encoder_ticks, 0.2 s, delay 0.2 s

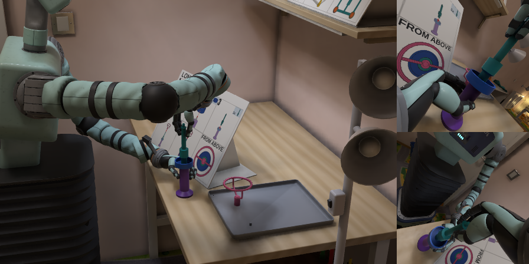R joints 91 60 -77 95 157 -89 -54, 457 -123 948, 0 0 -100, -61 79 0, 10, tips 13 28 105, 18 53 105, 3 47 105. L joints 30 17 -50 92 5 -11 109, 457 -118 803, 0 -99 -17, -100 0 0, 23, tips 14 -20 104, 19 -55 105, 5 -56 105. Torso joints 204. Base. Camera 155 -1522 1555, 22 89 -39, 97 -24 0
3087,2728,1170,3125,3840,1030,1432,10,13,28,105,18,53,105,3,47,105,2384,2238,1482,3098,2111,1918,3292,23,14,-20,104,19,-55,105,5,-56,105,204,0,0,2048

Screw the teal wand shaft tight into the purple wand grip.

3103,2841,1121,3287,3620,1363,1707,0,15,47,98,17,41,101,3,43,102,2383,2238,1481,3094,2109,1922,3290,8,17,-65,80,16,-25,90,4,-39,97,204,0,0,2048
